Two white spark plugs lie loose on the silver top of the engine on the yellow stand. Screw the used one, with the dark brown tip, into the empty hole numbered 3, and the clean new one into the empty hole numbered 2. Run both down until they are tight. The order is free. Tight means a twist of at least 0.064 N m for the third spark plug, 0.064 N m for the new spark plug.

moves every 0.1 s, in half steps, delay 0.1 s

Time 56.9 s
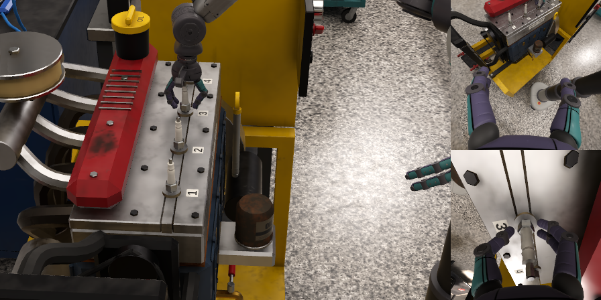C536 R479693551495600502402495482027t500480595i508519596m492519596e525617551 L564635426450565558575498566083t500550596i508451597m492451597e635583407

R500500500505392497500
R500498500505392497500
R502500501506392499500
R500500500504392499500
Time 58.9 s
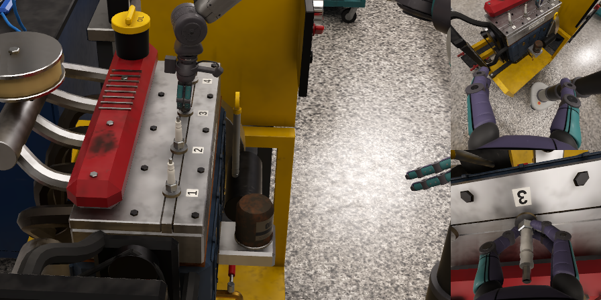C536 R478693551495600501460499408010t500489594i508511595m492510596e526619553 L564635426450565558575499566083t500550596i508451597m492451597e635584407

R500498500494608501500
R500500500494608501500
R500500500494608501500
R500498500494610501500e497496495
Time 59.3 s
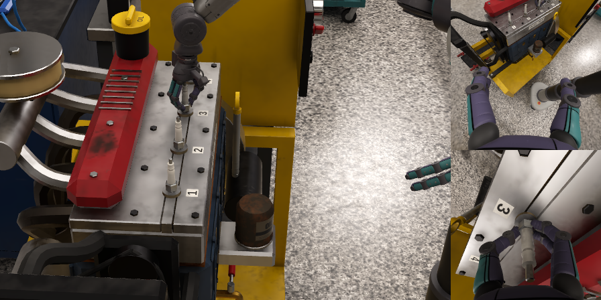C536 R479693551495600501410496457010t500489594i508511596m492510596e526617552 L564635426450565558575498566083t500550596i508451597m492451597e635583407

R500500500494610501500
R500500500494608501500
R500498500494608501500t500524484i500479488m500480489
R500498500494610501500e497496495
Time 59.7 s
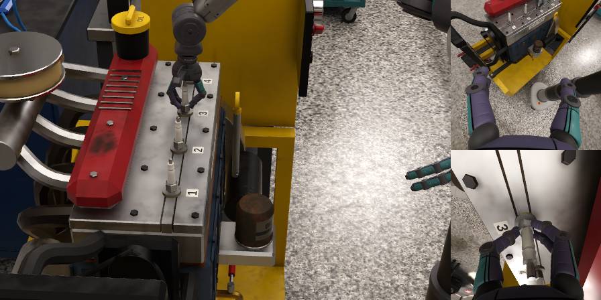C536 R479693551495600501412495546010t500489594i508511596m492510596e525616550 L564635426450565558575498566083t500550596i508451597m492451597e635583407

R500500500494610501500
R500500500494608501500
R500498500496608501500
R500498502496610501500
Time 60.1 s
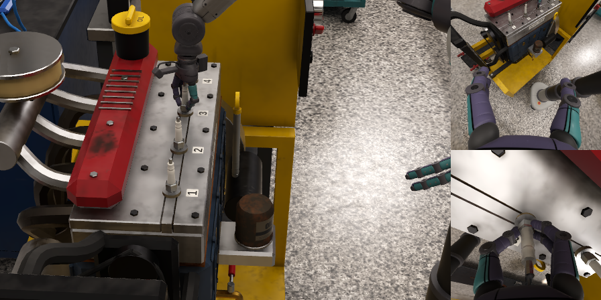C536 R479693551495600502464497593010t500489594i508511596m492510596e524615547 L564635426450565558575499566083t500550596i508451597m492451597e635583407

R500500502494610501500
R500500502495608503500t500526482i500477486m500478487
R500498502494608501500t500528479i500475484m500476485
R500498502494608501500t500530475i500473482m500474483
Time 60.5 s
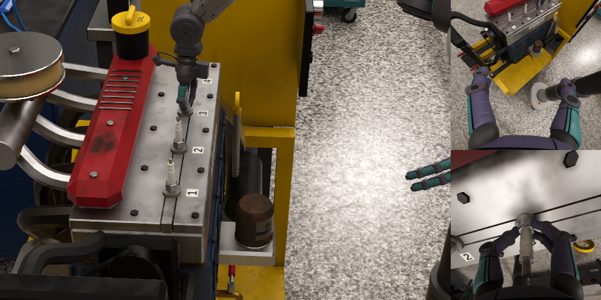C536 R478693551495600501544501590010t500489594i508511596m492510596e522614543 L564635426450565558575498566083t500550596i508451597m492451597e635583407

R500500502494606501500e497498486
R500498502497588503500
R502498501497566503500
R502498501498536500500
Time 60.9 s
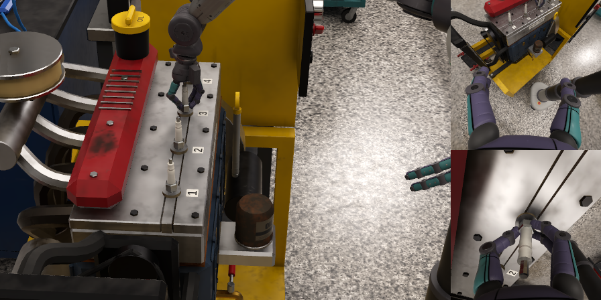C536 R478693551495600502590504544010t500489594i508510595m492510595e521613540 L564635426450565558575498566083t500550596i508451597m492451597e635583407

R502498501498512500500
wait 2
Rt500525483i500479488m500479488
Rt500510496i500492497m500492497
Rt500499500i500500501m500501500
Ri500501500
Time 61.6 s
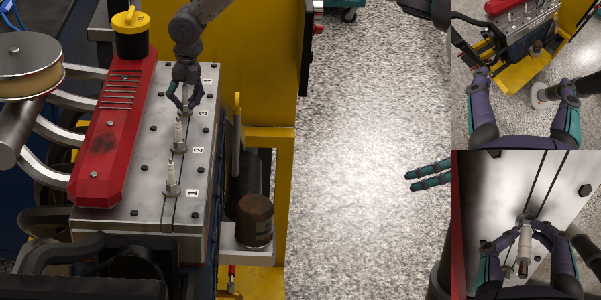C536 R478693551495600501592504539011t500487595i508511596m492510596e521613540 L564635426450565558575498566083t500550596i508451597m492451597e635583407

Rm500501500
Rt500501499i500501499m500501500
Rt500499500i500503500m500503500
Rt500499499
hold
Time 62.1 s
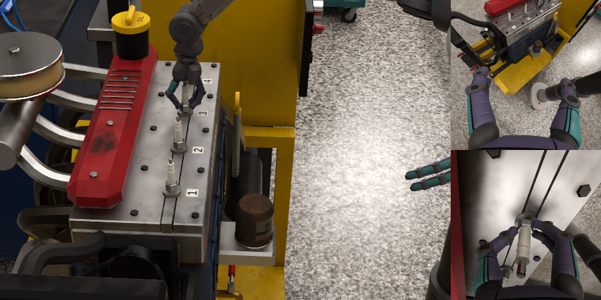C536 R479693551495600501592504539018t500484594i508514596m492513596e521613540 L564635426450565558575498566083t500550596i508451597m492451597e635583407

hold
R500496500
R500480500500500502500
R500460500501500506500
R500438500502500508500t500499501i500502500m500502500
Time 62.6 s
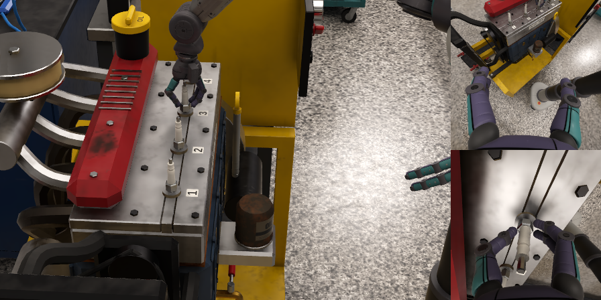C536 R478690551494600502592505539019t500484594i508514596m492514596e522609540 L564635426450565558575498566083t500550596i508451597m492451597e635583407

R505424497505500511500t500497502i500504501m500505501
R523420493506500517500t500493502i500508501m500508501
R543422490506500523500t500490501i500510501m500511501
R560428486507500529500t500491500i500510500m500510500
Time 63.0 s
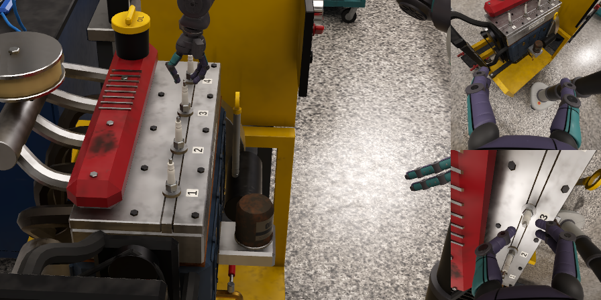C536 R483672550480598506591516539032t500478596i508521597m492521597e528589538 L564635426450565558575498566083t500550596i508451597m492451597e635583407

R568438482507500529500t500494500
R560452484506500523500
R543468490506500515500
R523484494504500507500t500499500
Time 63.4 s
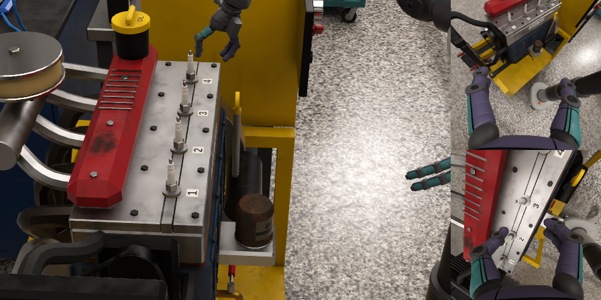C536 R495661547462592510586531540044t500472596i508528597m492527597e540574534 L564635426450565558575498566083t500550596i508451597m492451597e635583407

hold
hold
hold
hold
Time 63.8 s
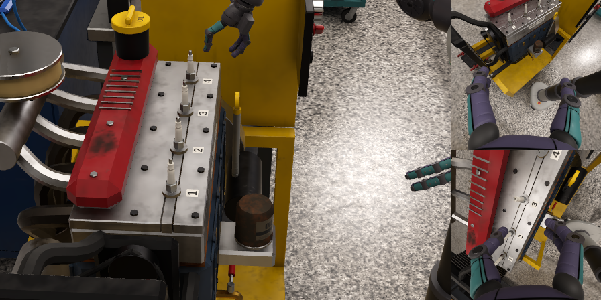C536 R496660546462592511586531541045t500472596i508528597m492528597e540574534 L564635426450565558575498566083t500550596i508451597m492451597e635583407

hold
hold
hold
hold
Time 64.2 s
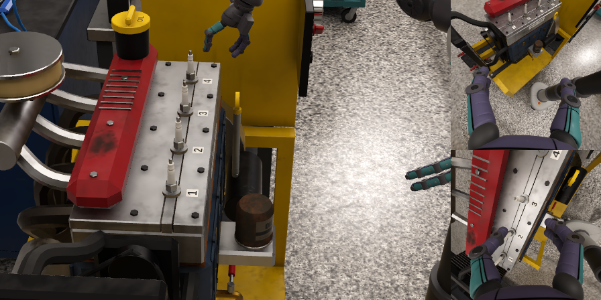C536 R496660546462592511586531541045t500472596i508528597m492528597e540574534 L564635426450565558575499566083t500550596i508451597m492451597e635583407

hold
hold
hold
hold
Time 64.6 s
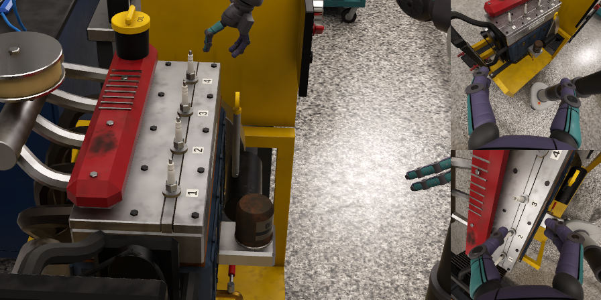C536 R496660546462592511586531541045t500472596i508528597m492528597e540574534 L564635426450565558575499566083t500550596i508451597m492451597e635583407

done
